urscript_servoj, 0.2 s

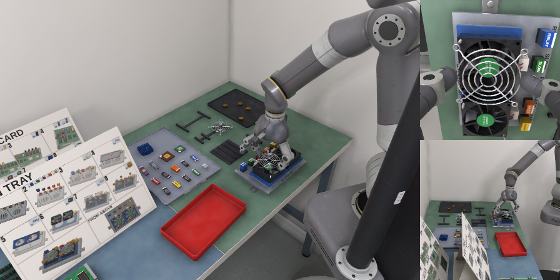R joints -55 9 -31 132 -5 46 -21, 399 167 99, 1 1 -100, 88 47 2, 71, tips 0 -50 176, 30 95 176, 0 44 174, -30 94 176. Torso joints 736. Base. Camera -386 576 885, 75 -19 -63, -27 -96 -3
servoj([-0.9665, 0.1489, -0.5365, 2.3090, -0.0897, 0.8046, -0.3598])
rq_move(136)
set_thumb([0.000, -0.050, 0.176])
set_index([0.030, 0.095, 0.176])
set_middle([0.000, 0.044, 0.174])
set_ring([-0.030, 0.094, 0.176])
set_torso([0.736])
set_base([0.000, 0.000, 0.0000])

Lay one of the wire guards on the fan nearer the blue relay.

servoj([-0.9659, 0.1525, -0.5360, 2.3065, -0.0921, 0.8112, -0.3605])
rq_move(162)
set_thumb([0.000, -0.042, 0.175])
set_middle([0.000, 0.033, 0.172])
set_ring([-0.030, 0.095, 0.176])
set_base([0.000, 0.000, -0.0003])
